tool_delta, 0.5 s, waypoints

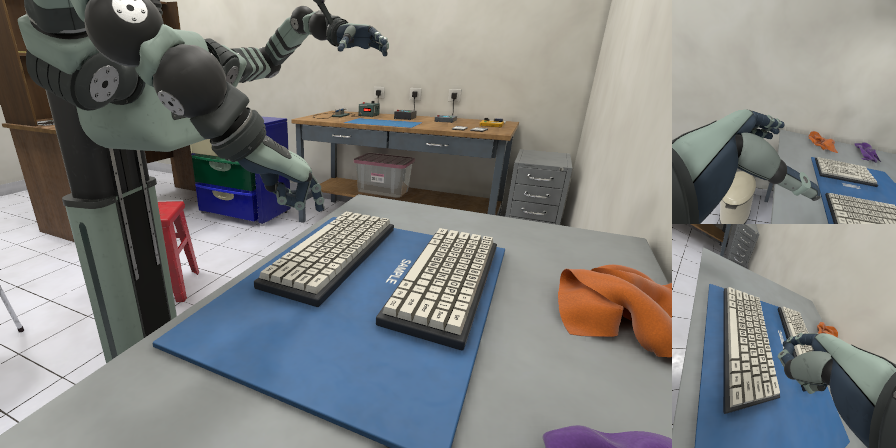R -69 191 507, -5 99 16, 95 0 31, 0, tips 27 66 79, 24 92 102, 5 34 54, -8 32 49. L 61 -32 1012, 1 42 -91, -99 10 3, 81, tips 13 10 103, 18 -89 104, 3 -89 105, -11 -90 102. Base. Camera 311, 0 37 93, 100 0 0

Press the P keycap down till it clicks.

R498499498500504500501t501500500i500500500m500500500r500500500 L500499500 B500500500
